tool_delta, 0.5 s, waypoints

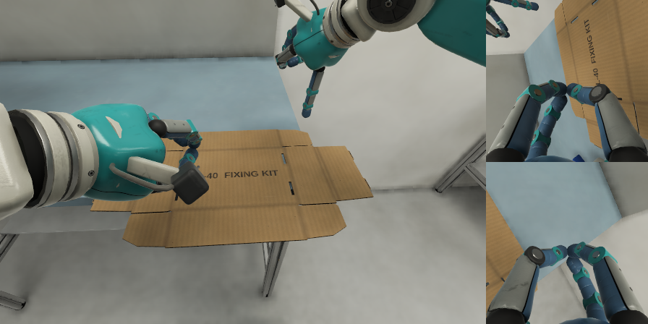R 84 170 421, -35 65 68, 89 0 45, 4, tips 0 -8 123, 9 0 124, 0 9 123, -99 0 106. L -70 184 203, 40 58 71, 52 49 -70, 4, tips 0 9 123, 9 0 123, 0 -9 123, -99 0 106. Base. Head 0 46. Camera 325, 0 72 70, 100 0 0

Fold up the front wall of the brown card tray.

R495460551508496493500t500500500i499500500m500500500r499500499 L504595496490510540499t500500499i499500499m500500500r499500499 E500500
